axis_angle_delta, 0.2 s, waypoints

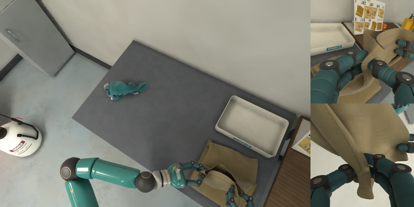R 527 -72 328, 65 68 -35, -59 74 33, 0, tips 0 -10 143, 12 6 146, -12 8 147. L 527 59 325, 64 -68 -35, -60 -73 33, 0, tips 0 12 145, 12 1 145, -12 -1 146. Base. Camera 423 115 1170, 28 29 -92, 53 -84 -10

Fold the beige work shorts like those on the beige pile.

right position: 1.5 -0.2 1.9; rotation: 0.32 0.89 0.32 3.2; thumb: 0.0 2.5 -1.5; index: 0.0 -2.3 -1.3; middle: 0.0 -2.5 -1.4
left position: 1.5 0.3 1.9; rotation: -0.09 0.96 -0.26 3.3; thumb: 0.0 -3.1 -1.9; index: 0.0 2.1 -1.3; middle: 0.0 2.1 -1.3
base: 0.0 0.0 0.0
